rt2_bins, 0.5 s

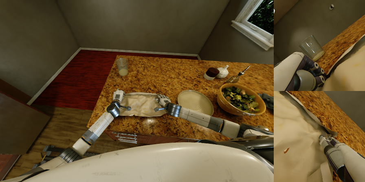R 442 -268 901, 6 -1 -100, 99 -9 6, 31, tips 55 104 74, 27 144 96, 4 155 100, -18 145 98, -40 123 85. L 595 39 935, 57 -14 -81, -78 20 -59, 0, tips 21 -46 124, 24 -55 127, 6 -42 122, -10 -43 56, -22 -42 51. Base. Head -9 53. Camera 122 -12 1598, 59 -10 -80, -16 -99 0

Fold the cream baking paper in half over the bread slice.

0 117 128 144 128 128 128 180 128 128 128 128 128 128 128 128 129 128 128 128 128 128 128 128 128 128 128 128 128 255 128 128 128 128 128 128 128 128 128 128 128 128 128 128 128 128 128 128 128 128
